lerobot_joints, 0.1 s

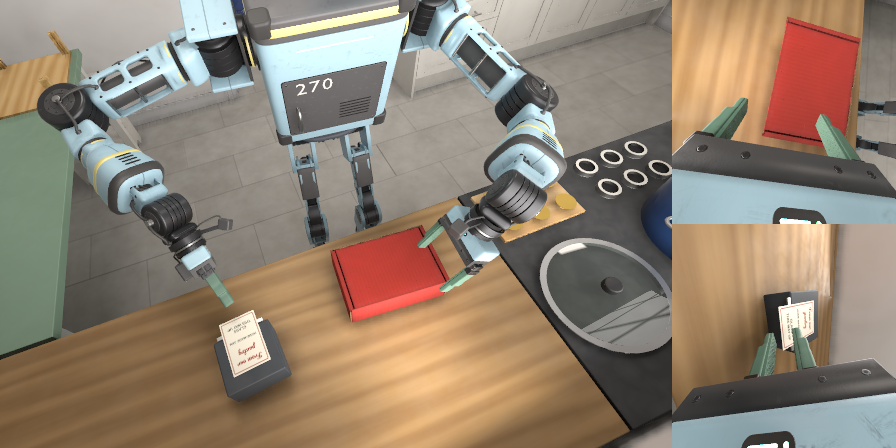R joints 89 78 -91 114 52 -26 -57, 527 -353 950, 71 31 -64, 59 25 77, 24. L joints 87 27 -64 75 91 -76 -48, 583 82 973, 2 -55 -84, -100 -3 -1, 96. Torso joints 470. Base. Camera 866 -161 1629, -55 9 -83, 25 97 -6
{"right_j1.pos": 89.0, "right_j2.pos": 78.3, "right_j3.pos": -91.5, "right_j4.pos": 114.1, "right_j5.pos": 52.5, "right_j6.pos": -26.1, "right_j7.pos": -57.4, "right_grip.pos": 22, "left_j1.pos": 86.7, "left_j2.pos": 26.9, "left_j3.pos": -64.3, "left_j4.pos": 74.8, "left_j5.pos": 91.2, "left_j6.pos": -76.0, "left_j7.pos": -47.7, "left_grip.pos": 87, "t1.pos": 469.9, "forward.pos": 0.0, "left.pos": 0.0, "turn_left.pos": 0.0}

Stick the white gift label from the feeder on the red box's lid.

{"right_j1.pos": 82.3, "right_j2.pos": 75.7, "right_j3.pos": -89.1, "right_j4.pos": 109.9, "right_j5.pos": 38.4, "right_j6.pos": -18.6, "right_j7.pos": -46.7, "right_grip.pos": 22, "left_j1.pos": 86.7, "left_j2.pos": 26.9, "left_j3.pos": -64.3, "left_j4.pos": 74.8, "left_j5.pos": 91.2, "left_j6.pos": -76.0, "left_j7.pos": -47.7, "left_grip.pos": 87, "t1.pos": 469.9, "forward.pos": 0.0, "left.pos": -0.1, "turn_left.pos": 0.0}
